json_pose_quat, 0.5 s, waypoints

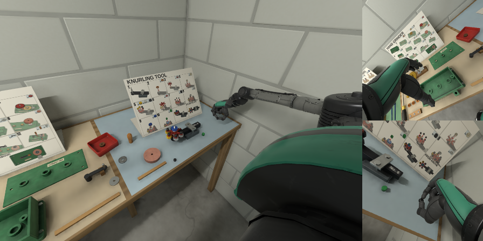R 458 -616 914, 0 0 -100, 100 2 0, 2, tips 18 34 106, 19 56 109, 6 45 64, -10 42 58, -22 41 52. L 439 264 1102, 0 0 -100, -100 0 0, 96, tips 15 12 123, 21 -106 124, 4 -106 125, -13 -107 122, -28 -104 102. Base. Head -38 34. Camera 101 -54 1369, 61 -50 -61, -61 -79 4
{"right": {"position": [0.458, -0.616, 0.914], "rotation": [0.002, -0.700, -0.714, 0.000], "gripper": 0.002, "thumb": [0.018, 0.034, 0.106], "index": [0.019, 0.056, 0.109], "middle": [0.006, 0.045, 0.064], "ring": [-0.010, 0.042, 0.058], "little": [-0.022, 0.041, 0.052]}, "left": {"position": [0.439, 0.264, 1.102], "rotation": [0.000, 0.707, -0.707, 0.000], "gripper": 0.096, "thumb": [0.015, 0.012, 0.123], "index": [0.021, -0.106, 0.124], "middle": [0.004, -0.106, 0.125], "ring": [-0.013, -0.107, 0.122], "little": [-0.028, -0.104, 0.102]}, "base": [0.000, 0.000, 0.000], "head": [-0.657, 0.598]}

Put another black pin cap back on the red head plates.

{"right": {"position": [0.478, -0.514, 0.940], "rotation": [0.004, -0.700, -0.715, 0.000], "gripper": 0.000, "thumb": [0.018, 0.037, 0.104], "index": [0.020, 0.051, 0.106], "ring": [-0.011, 0.042, 0.058], "little": [-0.021, 0.040, 0.052]}, "head": [-0.654, 0.597]}
